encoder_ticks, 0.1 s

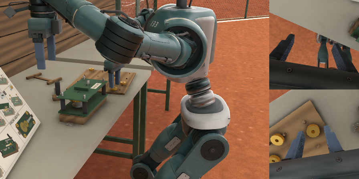R joints 86 72 -105 136 -105 78 -90, 301 -263 45, 0 0 -100, 42 91 0, 42. L joints 119 62 -93 100 -72 110 -139, 417 322 317, 0 0 -100, 0 -100 0, 80. Torso joints 342. Base. Camera 120 1163 559, 6 -93 -35, -100 -7 2
3023,2871,849,3591,852,2932,1024,42,3403,2750,994,3186,1234,3300,471,80,342,0,0,2048

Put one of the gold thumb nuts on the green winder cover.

3022,2872,850,3590,854,2932,1017,42,3403,2750,994,3186,1234,3300,472,80,342,0,0,2048
